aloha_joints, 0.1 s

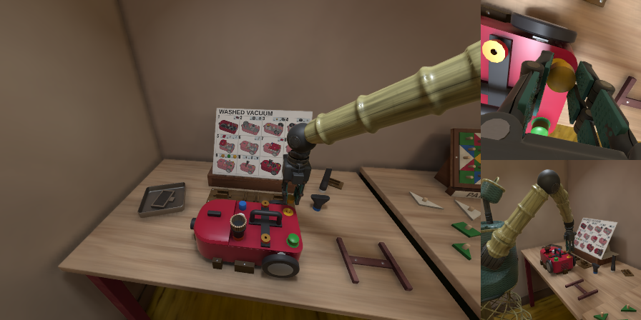R joints 142 14 42 113 -45 -54 49, 630 7 190, 1 -1 -100, 21 -98 1, 29. Torso joints 590. Base. Camera 135 29 626, 81 28 -52, 33 -94 0
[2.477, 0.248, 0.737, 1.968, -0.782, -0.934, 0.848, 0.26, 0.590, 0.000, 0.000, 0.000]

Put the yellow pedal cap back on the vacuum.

[2.478, 0.244, 0.723, 2.001, -0.794, -0.895, 0.867, 0.17, 0.590, 0.000, 0.000, 0.000]
